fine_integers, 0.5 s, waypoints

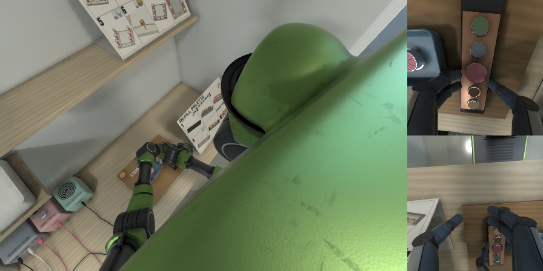R 333 -245 85, -1 2 -100, -3 100 2, 44, tips 0 -31 145, 12 30 147, -12 30 147. L 455 -185 37, -4 2 -100, 2 -100 -2, 45, tips 0 31 145, 12 -31 146, -12 -31 147. Base. Camera 72 -53 969, 28 -38 -88, -80 -60 0
33256,-24485,8507,503,-31362,-284,4381,0,-3095,14542,1151,2975,14670,-1152,3016,14712,45496,-18539,3702,-31245,-372,614,4464,0,3098,14489,1152,-3086,14632,-1152,-3065,14661,0,0,0

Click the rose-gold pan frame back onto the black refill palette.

33246,-24480,8497,504,-31361,-266,4378,0,-3160,14534,1151,2919,14661,-1151,3028,14705,45546,-18558,3310,-31249,-374,598,3017,0,2899,14489,1151,-2883,14625,-1152,-2865,14663,11,-17,-1
